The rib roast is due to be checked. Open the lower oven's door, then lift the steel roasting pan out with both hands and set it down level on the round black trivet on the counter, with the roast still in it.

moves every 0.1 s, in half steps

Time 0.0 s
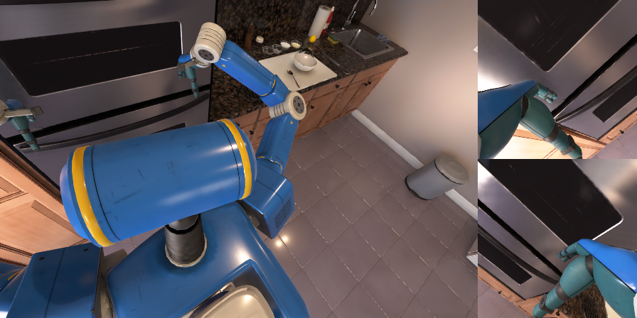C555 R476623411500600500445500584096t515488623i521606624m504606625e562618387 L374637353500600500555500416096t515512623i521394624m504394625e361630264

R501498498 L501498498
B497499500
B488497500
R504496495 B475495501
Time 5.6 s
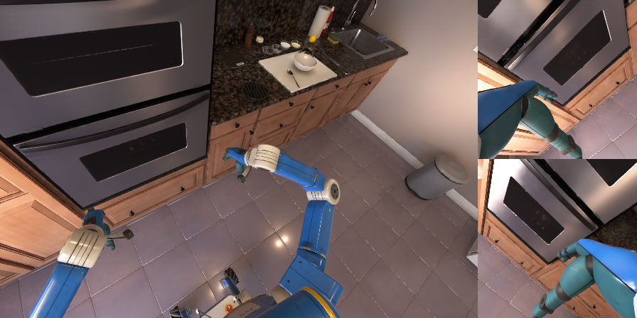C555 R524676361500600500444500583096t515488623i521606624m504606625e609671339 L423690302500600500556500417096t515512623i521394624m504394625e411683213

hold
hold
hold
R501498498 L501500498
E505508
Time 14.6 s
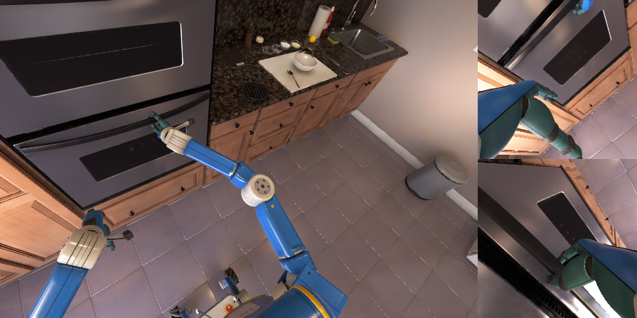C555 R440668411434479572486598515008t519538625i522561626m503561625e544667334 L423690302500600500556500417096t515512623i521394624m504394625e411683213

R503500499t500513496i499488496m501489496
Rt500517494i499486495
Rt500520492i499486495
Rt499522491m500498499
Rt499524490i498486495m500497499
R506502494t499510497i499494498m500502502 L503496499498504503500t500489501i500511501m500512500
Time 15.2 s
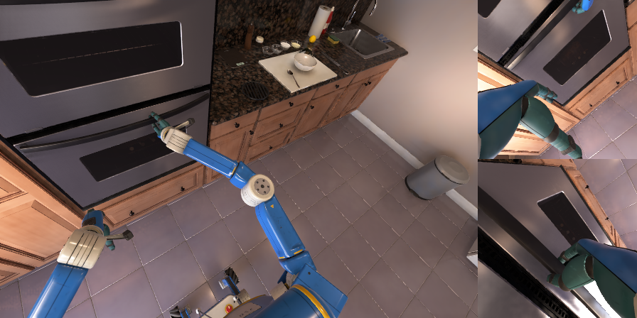C555 R440668411434479572486598515000t517539624i522556625m504551622e544667334 L423690302500600500556500417096t515512623i521394624m504394625e411683213

R512504488501502498500t501522490i498485494m500498500 L503494499497512510500
R519506476t503533482i498478489m500494496 L503490499495520516500t500486501i500513500m500512500
R528510463m500493496 L503484495492528521500t500488500i500511500m500512500
R538514446502500501500i499480490 L502476492490532524500t500495500i500501500m500503500
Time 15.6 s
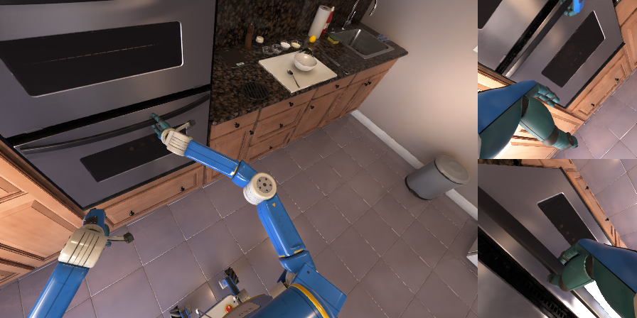C555 R441668410435479573486598516000t517540624i522555624m504550622e548667336 L422690302494600498549501413076t515499625i521409625m504407625e411681213

R547518435t503532483i498482491 L502470492489536526500t500490500i500506500m500504500
R553524425502500504500 L500466493489536526500t500496500m500505500
R559530414 L497464489489534526500t500496500i500504500m500505500
R563538407502500504500 L494462487488534528500t500497500i500502500m500501500
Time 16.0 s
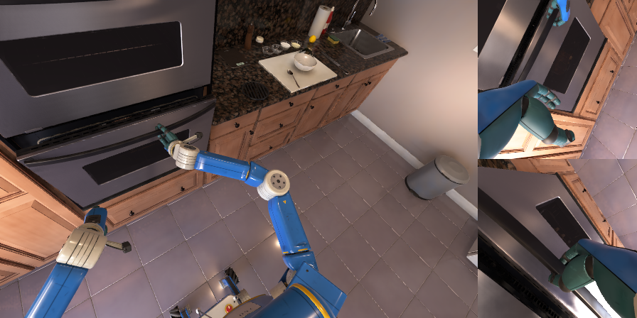C555 R448670400435476572484597518000t515541623i518555623m504550622e562668341 L421685301476597494527501404060t515490625i521415625m504414625e411678213

R565542404 L492460486488534528500t501484498i500510499m500504499
R564548406502498504500t505529485i501480492 L490456485488534528500t500501500i500501500m500501500
R562550409 L487456486488532528500t500504500i500499500m500501500
R560554413502500504500e552516507 L486454485488532528500
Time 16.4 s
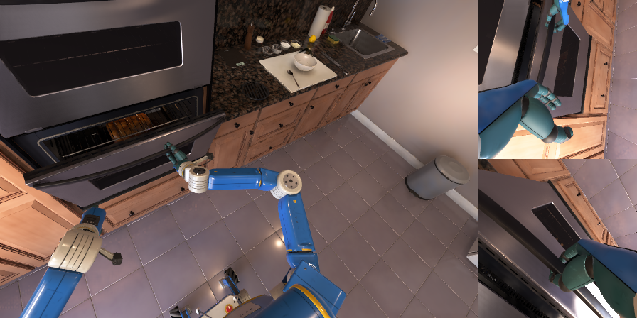C555 R459677383436473571482596521000t516543622i521556624m504551622e574672344 L418678298458591494506497400050t516484624i521420625m504417625e411674212

R560558417t504527486i497479490m501493496e541522505 L486456485488532528500
R559562419503500502500e535526504 L487456483488532528500
R558566420502500501500t503525488 L485458482487534530500
R558568425503500502500 L483462481487532530500
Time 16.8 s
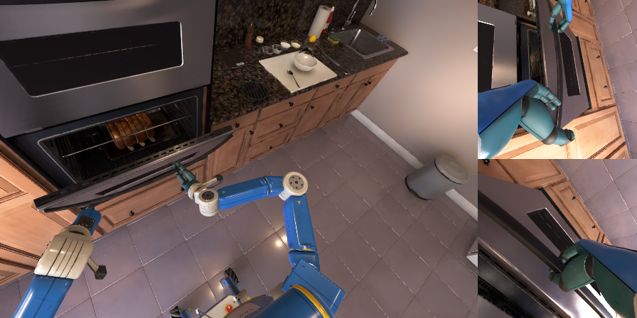C555 R469687368436470571480595523000t517544621i523555624m504550622e581676345 L414670295442581499486488402057t515489624i521418625m504417625e412670209

R556568428502500504500 L482466480486532529500
R555572430504500505500 L480470479486532529500
R552574431 L480474479486532529500
R551576433505502503500 L479482481487532530500
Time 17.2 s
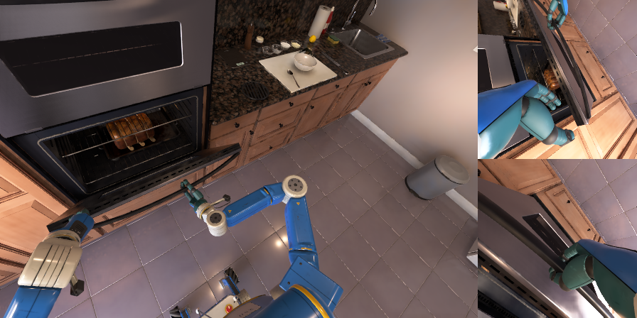C555 R479702354437467570478594525000t516546621i523554623m504549621e585684345 L408663292427568507467474409057t515489624i521418625m504417625e412668205

R550580434 L478492482487532530500
R548582438505500503500t505521489m501494497 L474504485487530530500
R547586439504500505500 L474516485487530530500
R545586443504500505500t505520490i496480490 L473526487487530530500
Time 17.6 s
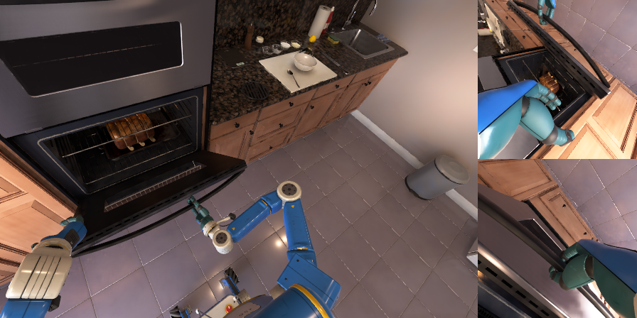C555 R485715344438464569476593527000t516548621i523554624m505549621e585696344 L403663290418555516457461418057t515489624i521418625m504417625e412669198

R544590445 L472536488485530530500
R542592448503500502500 L469544489485530530500
R541594450503500502500i496479489m500494496 L468554491485530530500
R540596452505500503500e500572477 L468562491487532530500
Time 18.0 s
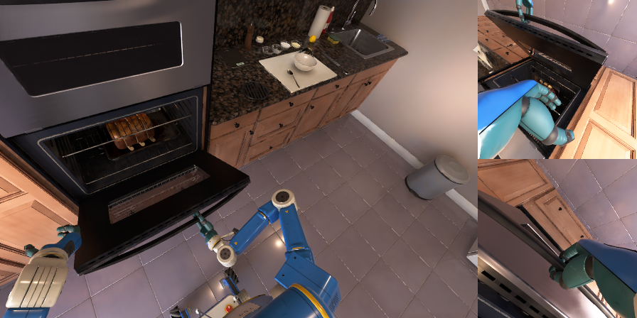C555 R492734334439460568474592530000t517548621i523555624m505548621e585710341 L395672288413539530451443434057t515489624i521418625m504417625e413671188

R536600454503500502500t505519490i496478489e499570474 L469568493487532530500
R535602456502500504500e498568471 L467574492487530530500
R533604459501500503500i497478489m499494496 L468578495485530530500
R528604463501500503500t505519490 L468584495485530530500
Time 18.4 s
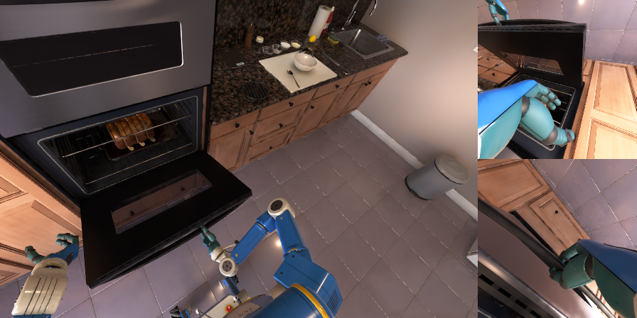C555 R496752328440456567471590533000t517548621i522555624m506548621e585722336 L388686289414526544452428449057t515489624i521418625m504417625e415673179

R527606465502498501500t503523487i497480491m499497499 L468586495485530530500
R524608467502498501500 L468586495486530531500
R522612471502498501500i498479490e491560460 L467588497486530531500
R520610474502500501500m500495498 L469586498486530531500
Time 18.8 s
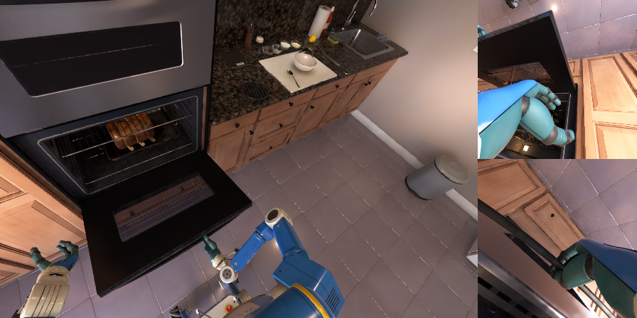C555 R499772325441453566469588535000t516551620i523556625m505550622e584733330 L381702289420515559459415466057t515489624i521418625m504417625e416676174

R517604480502500501500t503521488 L471584497485530530500
R514594480 L473578498485530530500
R512582484499498502500 L476572498487530530500
R509568484 L478566499487530530500
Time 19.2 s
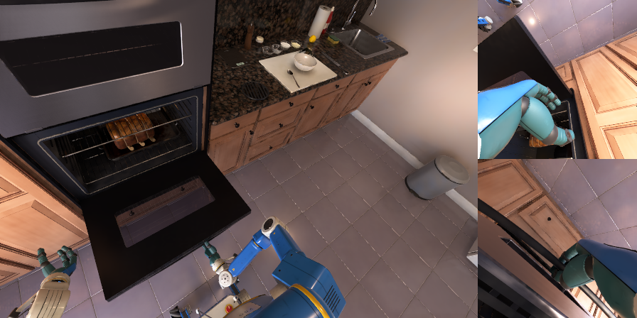C555 R500787324442450565468587538000t515551620i520557625m504550622e582742322 L376716290430507571470407480057t515489624i521418625m504417625e416680172

R509556484i499477489 L480560498486530531500
R508542486 L482550499486530531500
R509532484e492514486 L485540498486530531500
R511522485497500498500 L488528497487528530500
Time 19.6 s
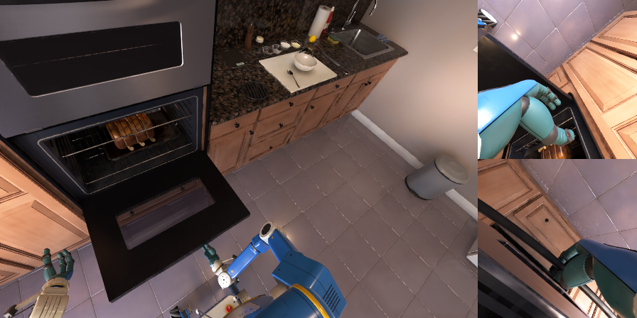C555 R500797324442449564467586538000t516552620i522556625m504550623e580746319 L372729291446501584488401494057t515489624i521418625m504417625e416684173

L492518498489524523500
Rm501493497 L497508498493516517500
hold
hold
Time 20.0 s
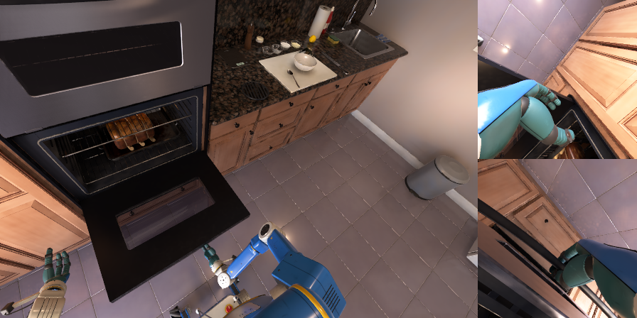C555 R500798324443449564467586538000t516552620i522556625m505550623e580746318 L371732291456500590500400500057t515489624i521418625m504417625e416684173

hold
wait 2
Ri497478490 L506492497
L509490496
L509488496
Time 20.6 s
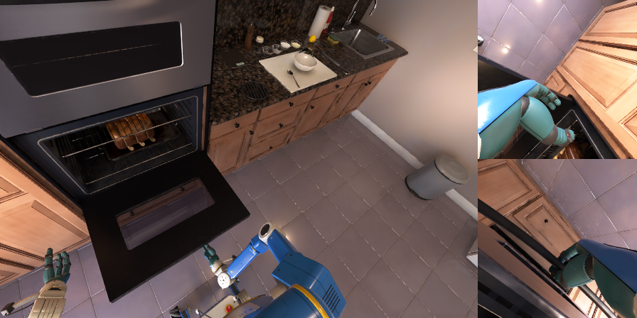C555 R500798324443450564467586538000t516552620i523557625m505550623e580746318 L371732290456500590500400500057t515489624i521418625m504417625e416684173

Ri497477489
hold
hold
R511504485498498499500
R510504487t503516491i499482492m500495497 L504496498499500502500
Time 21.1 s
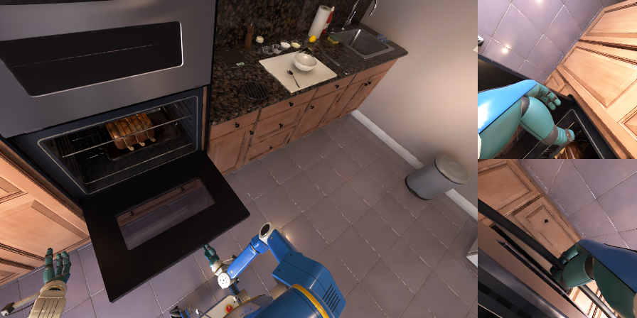C555 R500798324443449564467586538000t516551620i521557625m505550623e580746318 L372731290456500590500400500057t515489624i521418625m504417625e416684173

R510500492498500499500t501506497i500494498m500498499 L508496502
R507498495t500499500i500501500m500501500 L511498509498500503500
R506498497t500497500i501502500m500503500 L516502516495500504500
R506498497t499494500i500503499m500505500 L519506523493500505500
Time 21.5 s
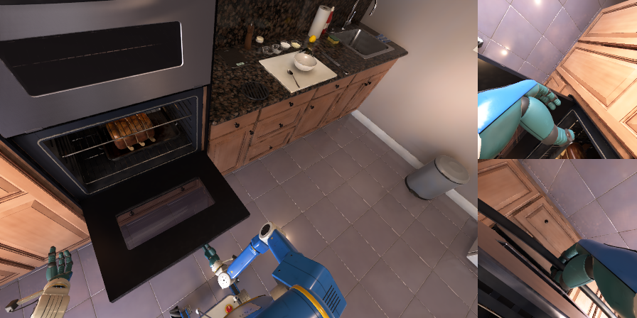C555 R500798324443450565467586538000t517550619i521561626m505553623e580746318 L373732292456501590502400502057t515489624i521418625m504417625e415685174

R506498497500500500500t499476503i500515499m500514500 L522506527493498505500
R504498498t499466505i500528499m500530501 L522506527493498505500
Rt499469504i500522500m499524502 L522508527493498505500
R502498497t500481502i500509500m499516501 L522508527493500505500
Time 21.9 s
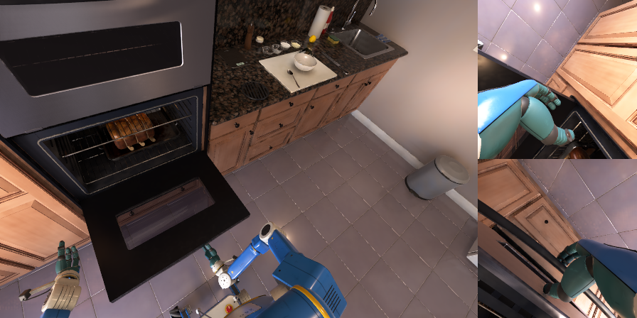C555 R501798323443450565467587538048t515520624i521585625m505580625e580746318 L377734297455504589505400507057t515489624i521418625m504417625e414690178

R512504484t500490500i500499500 L521506528491500507500
R525510469498498499500t500490500 L522506527491498507500
R541516454t499490500 L522506527491498507500
R553518450t500492500 L523508525493498505500
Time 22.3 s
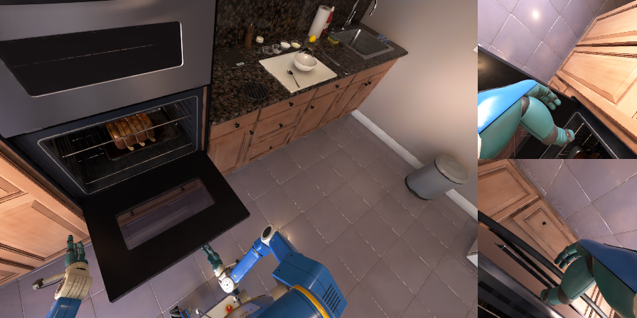C555 R504800319442451565468587537057t515511624i521583625m504583625e582748317 L380736302454507589508401512057t515489624i521418625m504417625e413694184

R559520447t500499500 L522508527493500505500
R559518447t500502500e521518475 L520506526494500506500
R557506454 L520506526494498506500
R553488464500498500500 L520508526493498505500
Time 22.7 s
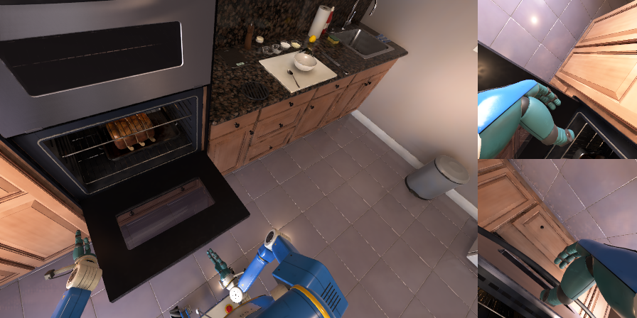C555 R515803309441451565468587537058t515510624i521583625m504583625e587751312 L383738307454509588511402516057t515489624i521418625m504417625e412698190

R552460482498498499500 L521508528493498505500
R549436496497496498500 L521508528491498507500
R545410510495496497500e565448547 L521506528491498507500
R542394520496494495500e574432552 L522508527493500505500
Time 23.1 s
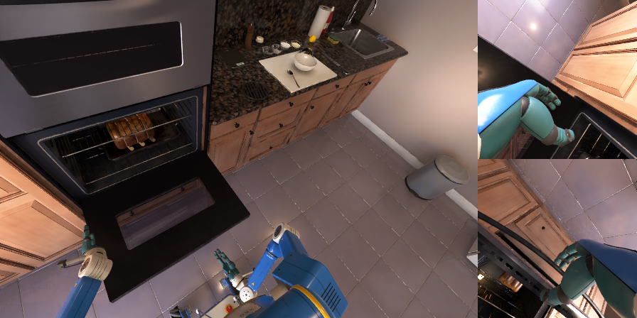C555 R525791308439455565469589533058t515510624i521583625m504583625e596745318 L387741313452513587515404523057t515489624i521418625m504417625e412701197

R538386529496494495500e567420555 L522506527493500505500
R534386536497494494500e554406557 L520508526493498505500
R525396549497496489500e544400556 L522508527493498505500
R514404564496500484500 L520508526493498505500
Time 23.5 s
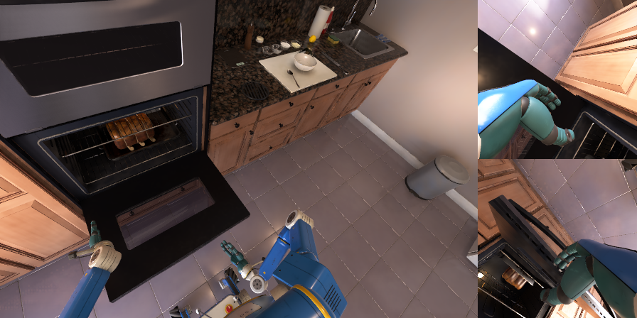C555 R530771315434461564474592529058t515510624i521583625m504583625e607729328 L391743318451515586518405527057t515489624i521418625m504417625e412704204

R499416581496502479500 L520508526491500507500
R490424592495504476500 L520508526491500507500
R481432600495504474500 L520508526494498506500
R477436602494506471500e503380530 L522508527494498506500
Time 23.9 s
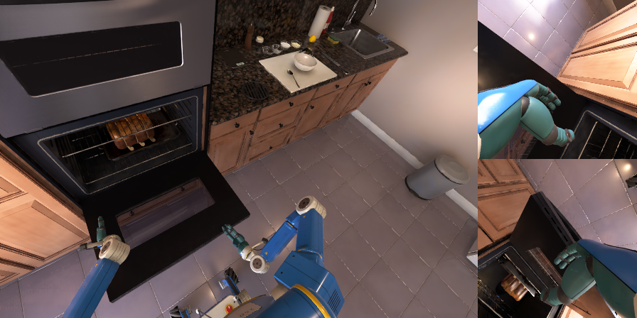C555 R528758333430474567490596526058t515510624i521583625m504583625e613707336 L394745323450518585521408532057t515489624i521418625m504417625e413706211

R468446602495508469500 L520508526493498505500
R458456603495508469500 L519508527493500505500
R446472600494510471500 L517506526493498505500
R437480600494510471500 L520508526493498505500
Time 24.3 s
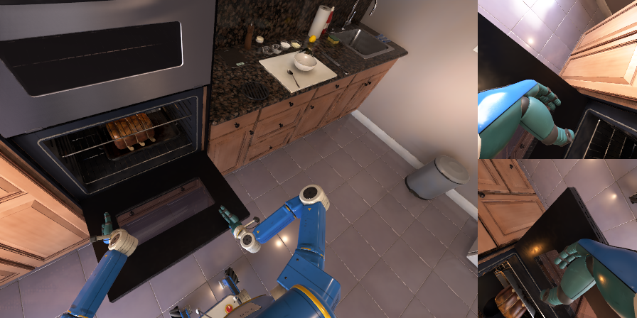C555 R520752352430490571509597523058t515510624i521583625m504583625e610690340 L397747328449520583524410537057t515489624i521418625m504417625e415708219

R430488596494510471500 L522508527491498507500
R427490597493510468500 L520508526491500507500
R426492596492512470500e411466517 L520508526493500505500
R425492597494512471500e406466514 L518506524493498505500
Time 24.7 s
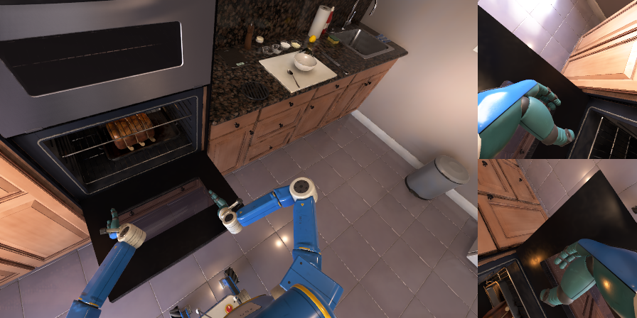C555 R508751368434504575527595518058t515510624i521583625m504583625e596683344 L401749332448522582527413541057t515489624i521418625m504417625e418709226

R425492597494512471500e400476509 L517506522
R428492595494510471500 L513504517495500504500
R438492582495508474500 L509504512496500502500
R449490567496508479500 L508500510
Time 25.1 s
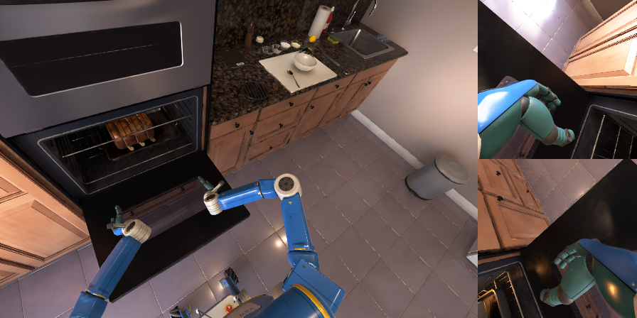C555 R493751388442520579546588512058t515510624i521583625m504583625e579679345 L403750337447524581529415544057t515489624i521418625m504417625e420710231

R463494548497506485500
R475496531497504489500 L503498499499500502500
R485496517
hold
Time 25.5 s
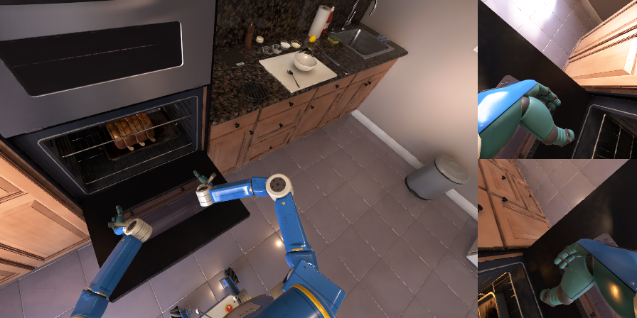C555 R489751394445525580552585509058t515510624i521583625m504583625e570680344 L403751337447524581529415545057t515489624i521418625m504417625e420710233

hold
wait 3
L500498500
L498500499
hold
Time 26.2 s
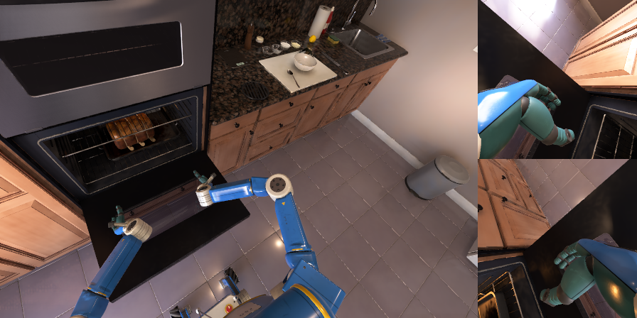C555 R489751394445525580552585510058t515510624i521583625m504583625e570680344 L403751337447524581529416545057t515489624i521418625m504417625e420710233

hold
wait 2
B504499500
B514498500
B526496500
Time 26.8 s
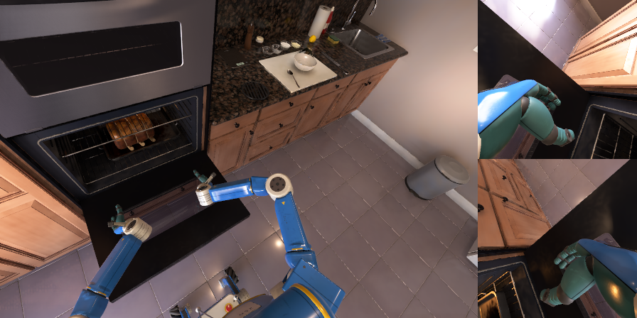C555 R488750395445524580552585510058t515510624i521583625m504583625e569680346 L403750338447524581529415544057t515489624i521418625m504417625e419710235

B538493500
B549491500
B557490500
B563490499
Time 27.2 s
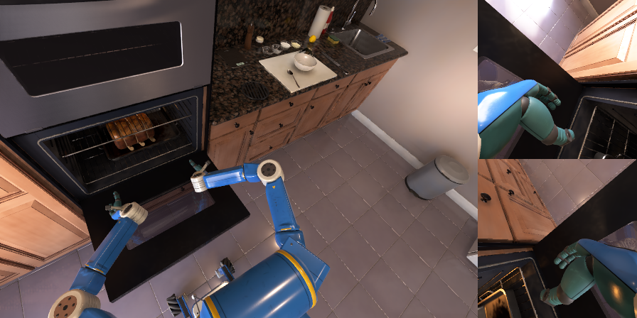C555 R480751413445525580552585510058t515510624i521583625m504583625e561680363 L394751356447524581529415545057t515489624i521418625m504417625e412710252

B566489499
B569488500
B568488500
B566489500
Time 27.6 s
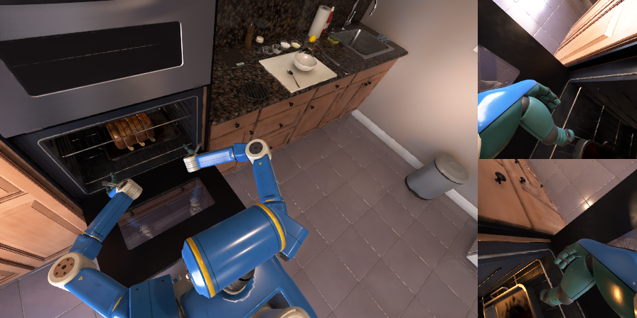C555 R469751439446524580552585510058t515510624i521583625m504583625e550680389 L383751382447524581529415545057t515489624i521418625m504417625e400710277

B558490499
B550492500
B541493500
B530495500
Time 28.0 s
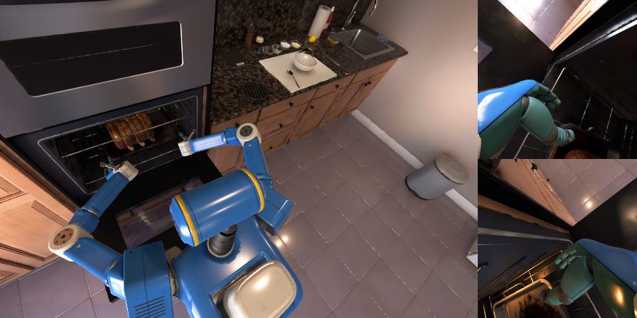C555 R460751459446525580552585509058t515510624i521583625m504583625e541680408 L374751402447525581529416545057t515489624i521418625m504417625e391710297

B518497500
hold
hold
hold
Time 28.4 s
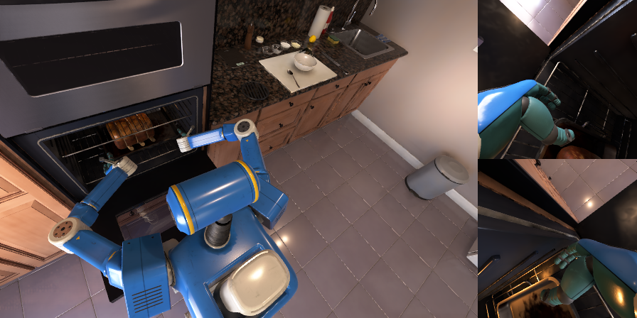C555 R458751463446525580552585509058t515510624i521583625m504583625e539680413 L372751406447525581529416545057t515489624i521418625m504417625e389710301

hold
L499500502
hold
hold
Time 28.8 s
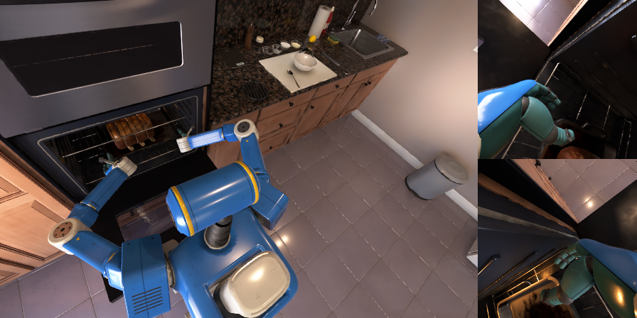C555 R458751463446525580552585509058t515510624i521583625m504583625e539680412 L372751406447525581529416545057t515489624i521418625m504417625e389710301

hold
hold
hold
R493500512 L493500512
